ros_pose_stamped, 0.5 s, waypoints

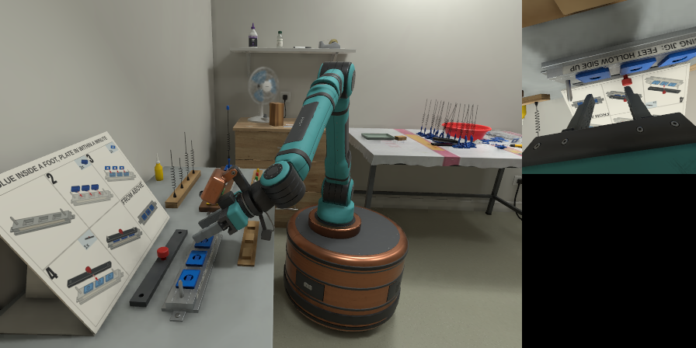R 581 725 67, 84 -1 -54, 2 100 0, 54. Base. Camera 445 1354 434, -1 -94 -33, -100 0 1
pose: {position: {x: 0.5806, y: 0.7249, z: 0.0671}, orientation: {x: 0.007, y: 0.876, z: -0.004, w: 0.482}}
gripper: {position: 0.0543}
base: {forward: 0.0000, left: 0.0000, turn_left: 0.000}

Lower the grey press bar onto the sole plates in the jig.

pose: {position: {x: 0.6240, y: 0.7582, z: 0.0846}, orientation: {x: -0.073, y: 0.875, z: 0.041, w: 0.477}}
gripper: {position: 0.0457}
base: {forward: 0.0000, left: -0.0002, turn_left: 0.000}
